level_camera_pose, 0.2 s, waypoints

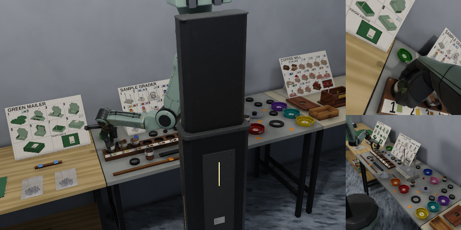R -408 898 1570, 1 100 0, -9 0 100, 40, tips 19 23 149, 31 80 150, 8 83 150, -14 52 67. Base. Camera 957, -3 42 91, 100 6 0
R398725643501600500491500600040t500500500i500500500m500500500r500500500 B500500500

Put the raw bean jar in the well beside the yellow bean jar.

R398725642500600500491500600040t500499500i500500501
